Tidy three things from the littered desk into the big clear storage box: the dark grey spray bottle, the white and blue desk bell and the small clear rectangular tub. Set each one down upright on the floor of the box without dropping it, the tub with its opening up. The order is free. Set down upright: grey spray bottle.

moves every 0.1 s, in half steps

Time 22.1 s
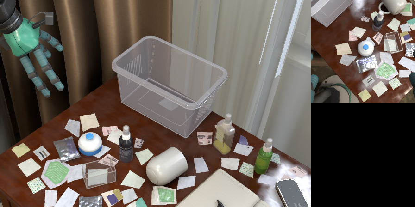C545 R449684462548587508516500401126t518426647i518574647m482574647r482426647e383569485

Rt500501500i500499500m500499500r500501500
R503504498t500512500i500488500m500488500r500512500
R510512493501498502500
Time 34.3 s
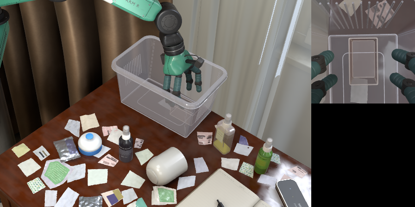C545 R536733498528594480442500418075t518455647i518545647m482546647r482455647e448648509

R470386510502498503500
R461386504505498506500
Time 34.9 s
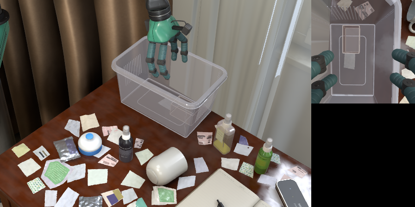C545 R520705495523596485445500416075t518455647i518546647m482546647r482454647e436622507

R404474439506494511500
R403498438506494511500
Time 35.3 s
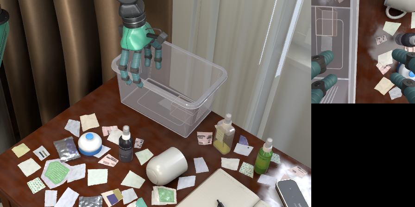C545 R502705484517598489448500414075t518455647i518546647m482546647r482454647e425610500

R404544439507496512500
R408552441506496511500
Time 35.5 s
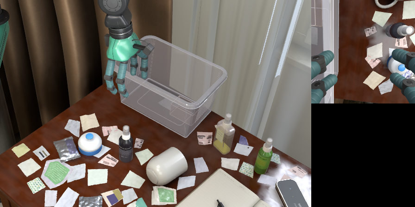C545 R493709478514599492449500414075t518455647i518546647m482546647r482454647e422607496

R411558444504494509500
R414562445504494509500
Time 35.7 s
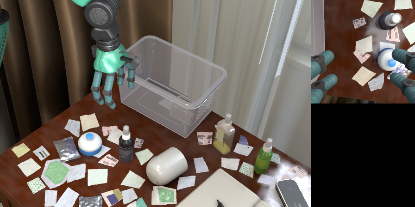C545 R484715473511599493451500413075t518455647i518546647m482546647r482454647e420606493

R419564448504496509500
R428562454505498506500
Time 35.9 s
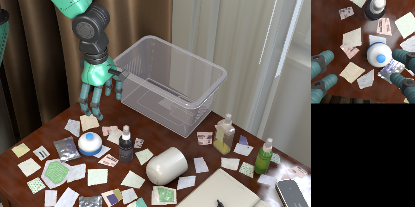C545 R476721468508600495452500412075t518455647i518546647m482546647r482454647e419606489

R440556463504498505500
R454548472502498503500
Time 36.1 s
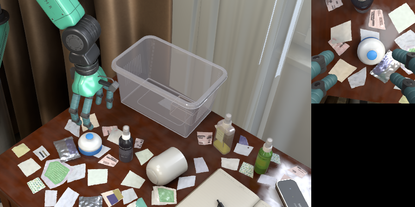C545 R471726465508600497453501412075t518455647i518546647m482546647r482454647e419607485

R470536480
R482526489
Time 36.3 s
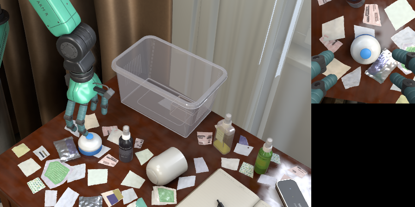C545 R468729463507600497453501412075t518455647i518546647m482546647r482454647e419608483

R492514493
R497506500
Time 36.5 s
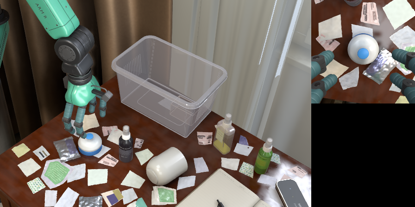C545 R467730463507600497453500412075t518455647i518546647m482546647r482454647e419609482

hold
hold
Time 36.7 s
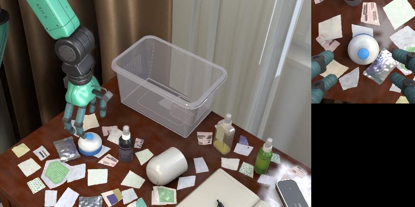C545 R468730463507600497453500412075t518455647i518546647m482546647r482454647e419609482

hold
R502510499
R502522499
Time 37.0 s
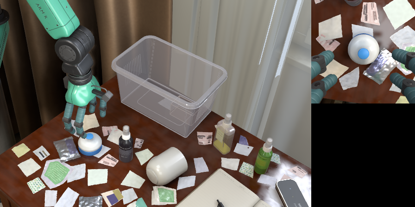C545 R468731463507600497453500412075t518455647i518546647m482546647r482454647e420609482

R503544498
R503562498
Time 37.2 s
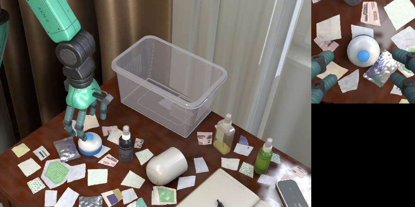C545 R468734463507600497453500412075t518455647i518546647m482546647r482454647e422611481

R503570498
R502570499
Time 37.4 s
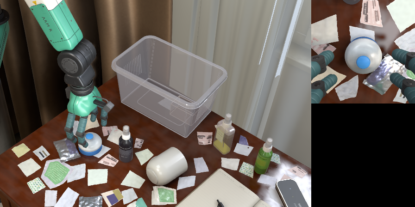C545 R468741463507600497453500412075t518455647i518546647m482546647r482454647e425615480

R500558500500500500500
R498546501
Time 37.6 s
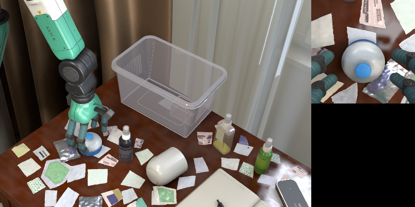C545 R468747462506600497453500412075t518455647i518546647m482546647r482454647e428619479

R501532502
R501520502
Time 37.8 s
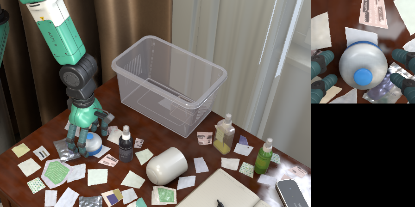C545 R468750463506600497453500412075t518455647i518546647m482546647r482454647e430622478

R502510499
hold
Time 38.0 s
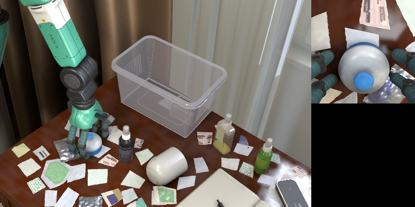C545 R468752463506600497453500412075t518455647i518546647m482546647r482454647e430623478

hold
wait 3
Rt500503500i500497500m500497500r500504500
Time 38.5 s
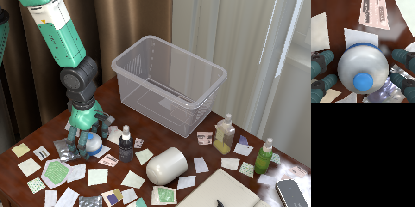C545 R468752462507600497453500412075t518455647i518545647m482546647r482455647e430623478

Rt500505500i500495500m500495500r500505500
Rr500505500
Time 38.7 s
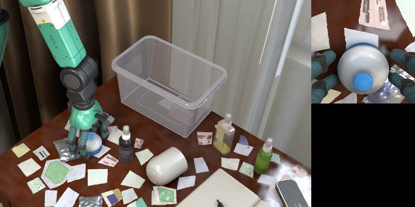C545 R468752462507600497453500412068t518458647i518542647m482543647r482458647e430623478

Rt500505500i500495500m500495500r500505500
Rt500505500i500495500m500495500r500505500
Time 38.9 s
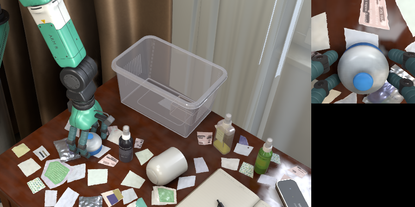C545 R468752462507600497453500412063t518461647i518540647m482540647r482460647e430623478

Rt500505500i500495500m500495500r500505500
Rt500505500i500495500m500495500r500505500
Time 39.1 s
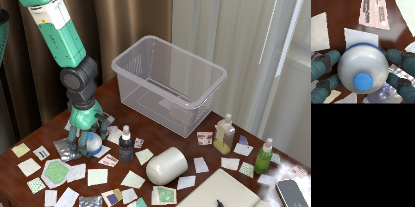C545 R468752462507600497453500412057t518464647i518537647m482537647r482463647e430623478

Rt500505500i500495500m500495500r500505500
Rt500505500i500495500m500495500r500505500
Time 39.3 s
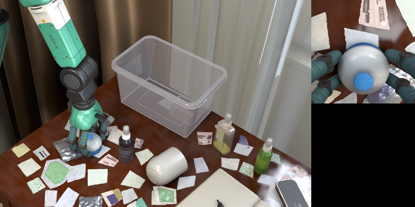C545 R468752462507600497453500412054t518466647i518535647m482536647r482465647e430623478

Rt500502500i500497500m500497500r500502500
Rt500506499i500492499m500492499r500508499
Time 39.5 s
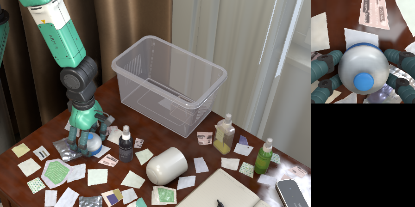C545 R468752462507600497453500412053t518466647i518535647m482535647r482466647e430623478

Rt500510498i500486497m500486497r500513497
Rt500511498i500484497m500484497r500515497
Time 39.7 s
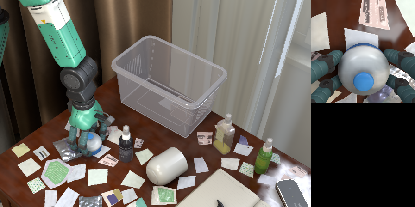C545 R468752462507600497453500412051t519467647i518534647m482533646r482468646e430623478

R500490500t500511498i500484497m500485497r500514497
R500476500
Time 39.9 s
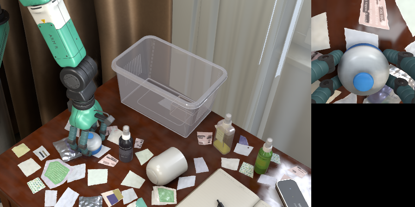C545 R468751462507600497453500412050t519467647i518533647m482533646r482468646e430623478

R500450500r500514497
R501426502
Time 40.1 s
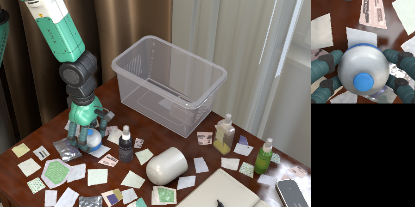C545 R468746462507600497453500412050t519468647i518533647m482533646r482468646e428620479

R505404506
R508390514500502500500
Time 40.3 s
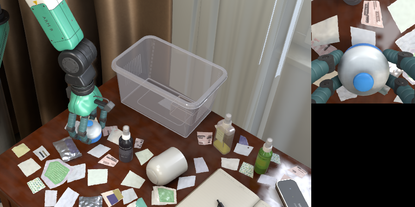C545 R469737463507600497453500412049t519468647i518533647m482533646r482468646e424614481

R519386526500504500500
R529390538501506502500
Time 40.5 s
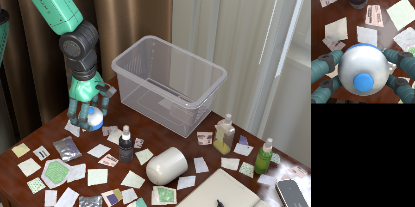C545 R471726466507600497452500412049t519468647i518533647m482533646r482468646e420608484

R541402554501506502500
R550416567500506503500
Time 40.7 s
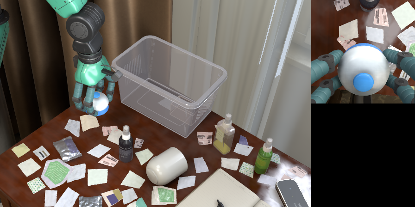C545 R475717471506600497450500413049t519468647i518533647m482533646r482468646e417604488

R559432578498506501500
R566444588500506500500
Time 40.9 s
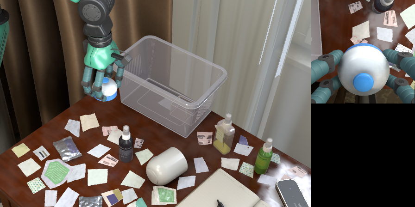C545 R480710479506600496448499414049t519468647i518533647m482533646r482468646e417603493

R568460594502506499500
R569472596502506499500
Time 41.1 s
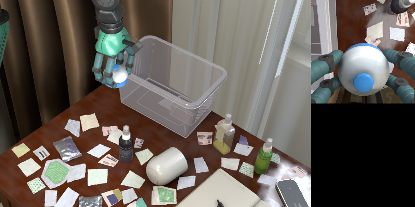C545 R487706488506600496447500415049t519468647i518533647m482533646r482468646e419604498

R572484596500506500500
R572492596500506500500
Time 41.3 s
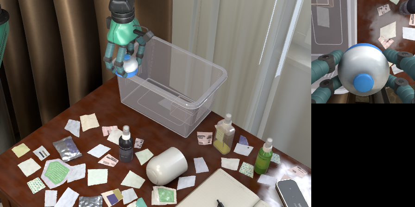C545 R494705497506600496445500417049t519468647i518533647m482533646r482468646e422607502

R571502594500506500500
R567508590
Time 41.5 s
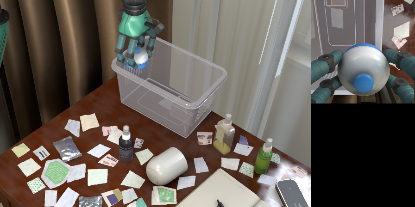C545 R500705505505600496443500418048t519468647i518532647m482533646r482468646e427611507

R556514575502504499500
R546516561
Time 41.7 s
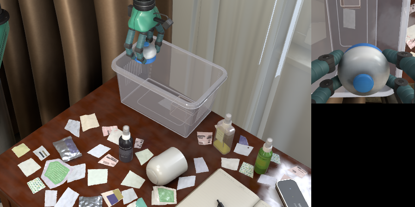C545 R506707512505600496442500418048t519468647i518532647m482533646r482468646e431616511

R530518543
R519516526
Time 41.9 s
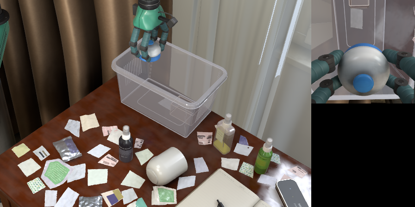C545 R508708516505600496442500418048t519468647i518532647m482533646r482468646e433620513

R510510513
hold
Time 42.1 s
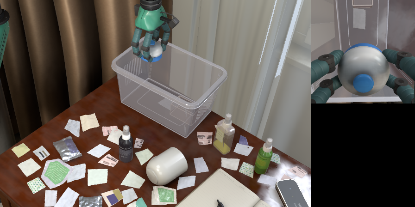C545 R509709517506600496442500418048t519468647i518532647m482533646r482468646e435621514

R500500500
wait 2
R500512500
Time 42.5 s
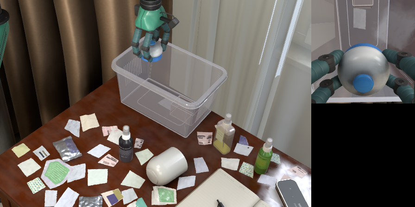C545 R509709517506600496442500418048t519468647i518532647m482533646r482468646e435621514

R500526500
R500552500
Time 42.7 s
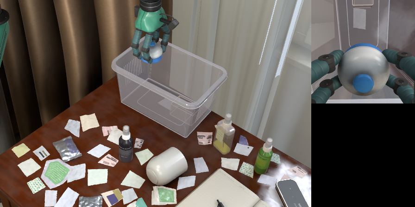C545 R509711517506600496442500418048t519468647i518532647m482533646r482468646e435622514

R502570499
R502594499499500498500
